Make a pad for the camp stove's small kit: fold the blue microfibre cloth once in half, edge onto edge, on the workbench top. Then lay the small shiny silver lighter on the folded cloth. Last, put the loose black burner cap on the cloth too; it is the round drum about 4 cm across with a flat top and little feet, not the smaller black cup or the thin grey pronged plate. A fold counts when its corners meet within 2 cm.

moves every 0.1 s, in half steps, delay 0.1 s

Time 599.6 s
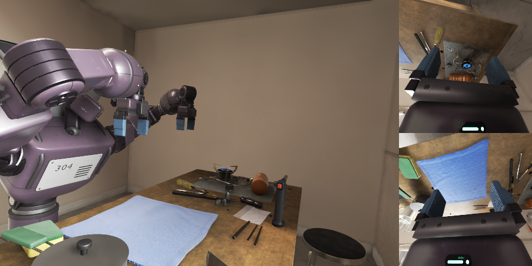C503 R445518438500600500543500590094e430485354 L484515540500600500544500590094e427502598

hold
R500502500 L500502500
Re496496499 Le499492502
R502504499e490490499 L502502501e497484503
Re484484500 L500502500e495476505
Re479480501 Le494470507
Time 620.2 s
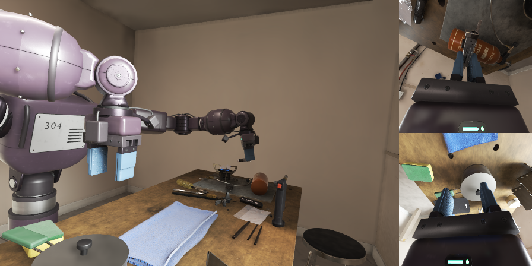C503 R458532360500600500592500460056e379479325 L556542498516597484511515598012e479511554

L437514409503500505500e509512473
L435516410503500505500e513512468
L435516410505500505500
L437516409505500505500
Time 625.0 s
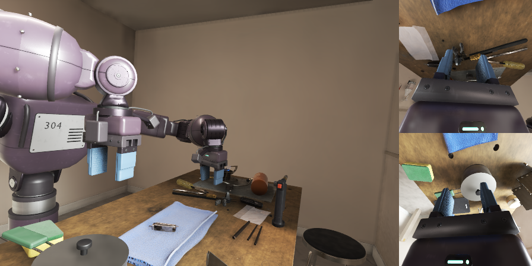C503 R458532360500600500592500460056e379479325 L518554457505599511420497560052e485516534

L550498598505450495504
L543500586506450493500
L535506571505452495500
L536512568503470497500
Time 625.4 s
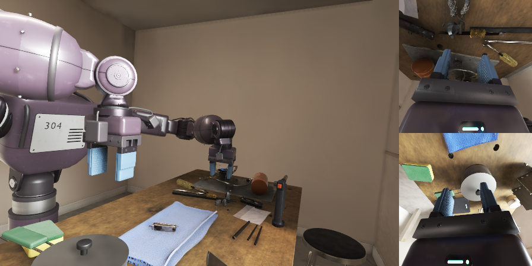C503 R458531360500600500592500460056e379479325 L527553476504599516404499528056e483515544

L539520572
L534522567e486492538
L525522554
L518516534
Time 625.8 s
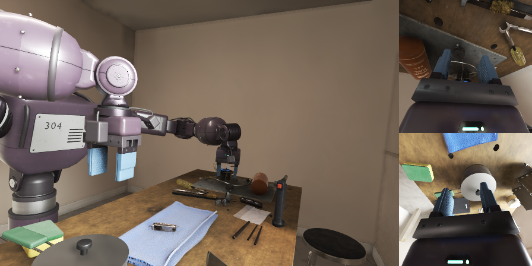C503 R458531360500600500592500460056e379479325 L534557490503598517402500519056e480514551

L511512520
L506506508
hold
L500498500
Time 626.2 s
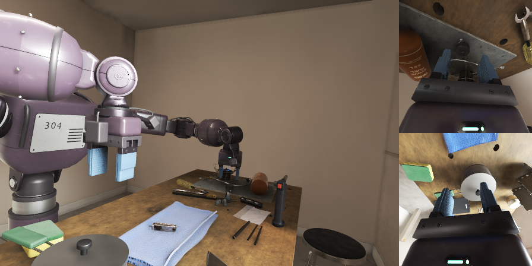C503 R458532360500600500592500460056e379479325 L536559494503598517402500519056e480515552

hold
L501504502
L505526512
L509548521
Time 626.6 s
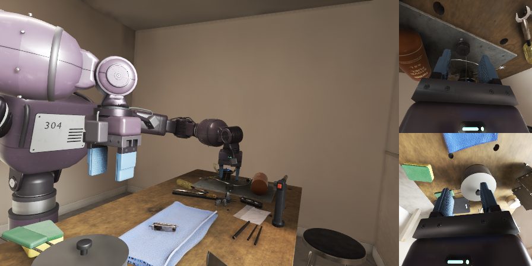C503 R458532360500600500592500460056e379479325 L536560495503598517402500519056e479515553

L509560521
L508554517500498500460
L504542509498500499460
L501530504499500498460
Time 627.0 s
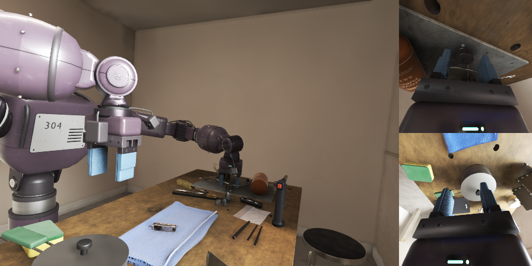C503 R458532360500600500592500460056e379479325 L538571499503598517402499519056e478520554

L499516502
hold
L500500500500500500460
L500500500500500500490
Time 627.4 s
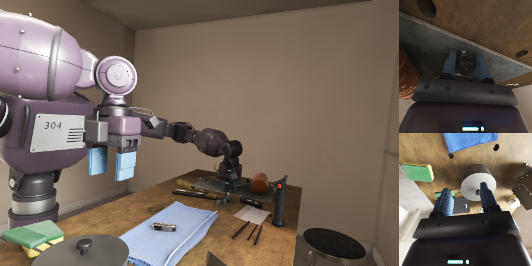C503 R458532360500600500592500460056e379479325 L538574499504599517402501519034e478521554

L500500500500500500490
L500500500500500500490
hold
hold
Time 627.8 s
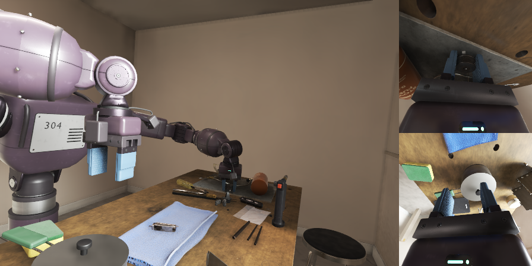C503 R458532360500600500592500460056e379479325 L538574499504599517402501519034e478521554

hold
hold
L501472498
L498442491501500502500
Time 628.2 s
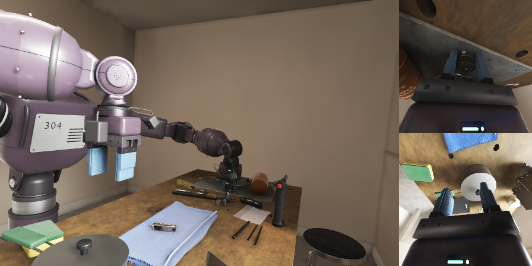C503 R458532360500600500592500460056e379479325 L538574499504599517402500519034e478520554

L490416475
L477416455e513466483
L463440430e514478471
L451472412e518498457
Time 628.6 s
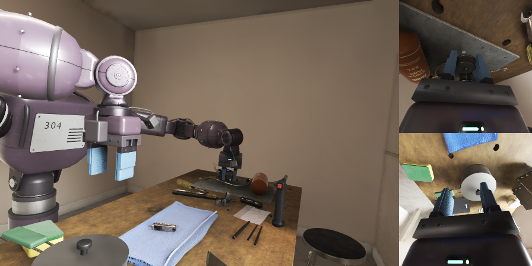C503 R458532360500600500592500460056e379479325 L535558492503598517402500519034e480514551

L441494402e518512447
L442500400
L442502400
L440502399
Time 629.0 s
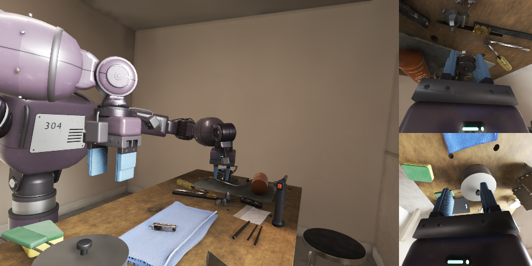C503 R458532360500600500592500460056e379479325 L524556472503598517402499519034e484518539

L440504401
L442502400e510508424
L441504402e510486422
L441502402e507484419
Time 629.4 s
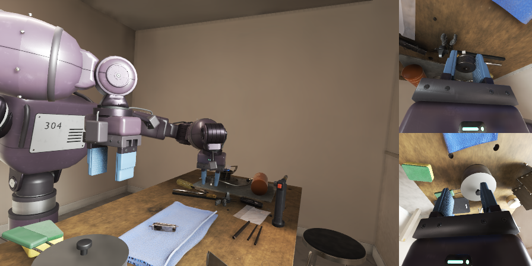C503 R458532360500600500592500460056e379479325 L511557450503598517402499519034e486519523

L441502402e502500416
L441506402e497510412
L446518407
L451532419
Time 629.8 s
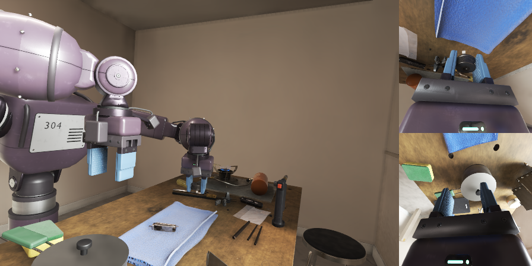C503 R458532360500600500592500460056e379479325 L499558430502598517402499519034e486520505

L468552450
L487562480
L501558498
L500540500500500500522
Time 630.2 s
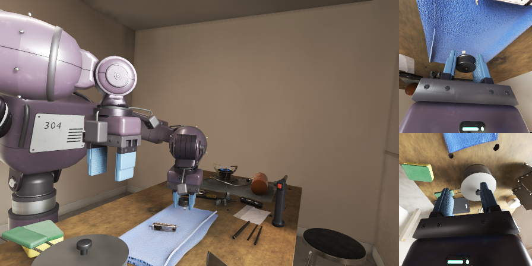C503 R458532360500600500592500460056e379479325 L494569421502598518402499519034e484526498

L500520500
hold
hold
hold
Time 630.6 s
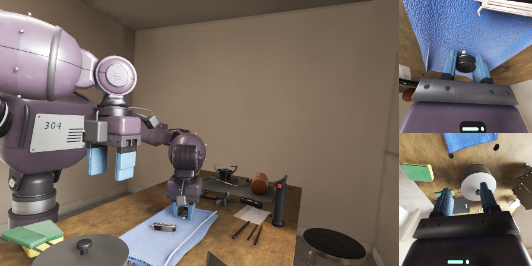C503 R458532360500600500592500460056e379479325 L494573421503598518402499519045e483528498

hold
hold
hold
hold
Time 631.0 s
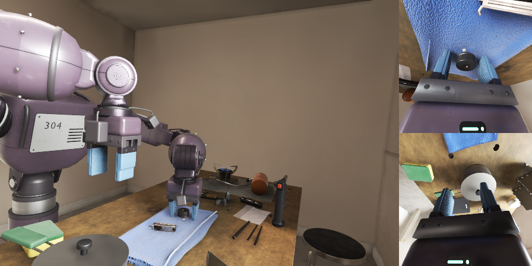C503 R458532360500600500592500460056e379479325 L494573421503598518402499519056e483528498

L498474499498502499500
L498446501
L494424513e512458516
L490422528501500498500e514452526
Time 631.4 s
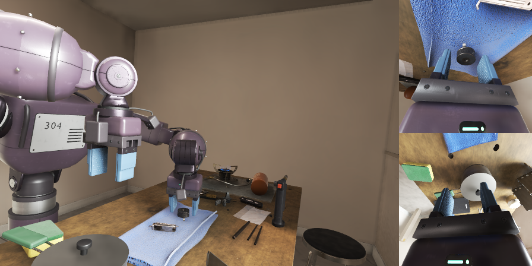C503 R458532360500600500592500460056e379479325 L494566421503599517402500519056e485523500

L489422543e516432541
L486428546e513450545
L487436542e503506534
L488452536e495548519
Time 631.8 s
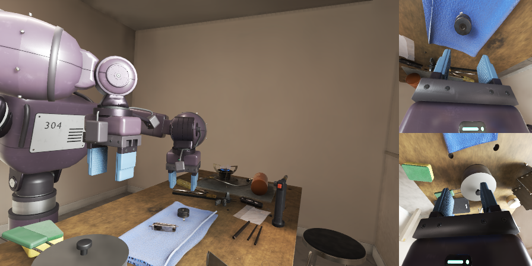C503 R458532360500600500592500460056e379479325 L490548430504599516402501520056e487516508

L495466526e495538511
L497476518
hold
hold
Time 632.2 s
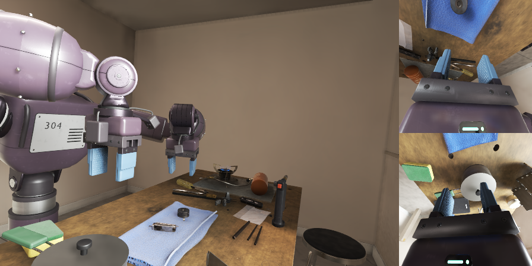C503 R458532360500600500592500460056e379479325 L489543434504599517402501519056e486520510

hold
L500500500
hold
hold
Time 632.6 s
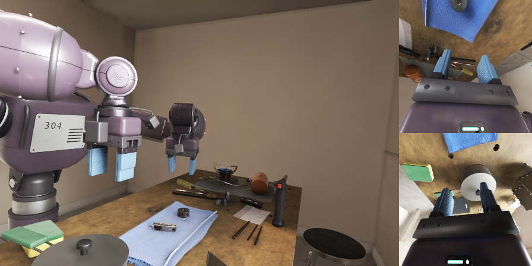C503 R458532360500600500592500460056e379479325 L490543434504599517402500519056e486520510

hold
hold
hold
hold
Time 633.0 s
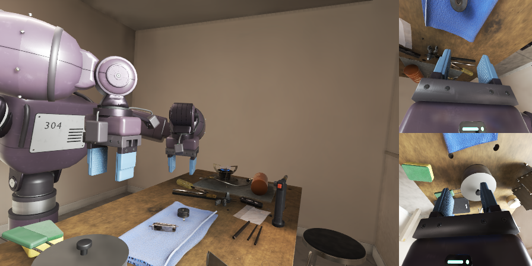C503 R458532360500600500592500460056e379479325 L490543434504599517402500519056e486520510

hold
hold
hold
hold
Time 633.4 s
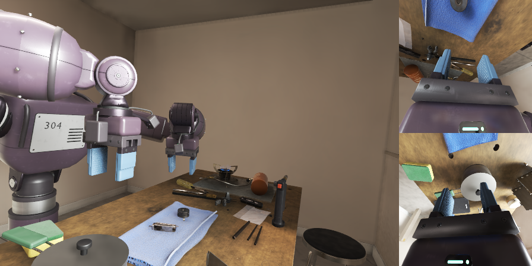C503 R458532360500600500592500460056e379479325 L490543434504599517402500519056e486520510

hold
hold
hold
hold
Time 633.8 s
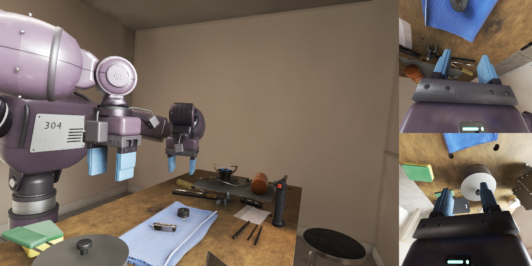C503 R458532360500600500592500460056e379479325 L490543434504599517402500519056e486520510

done
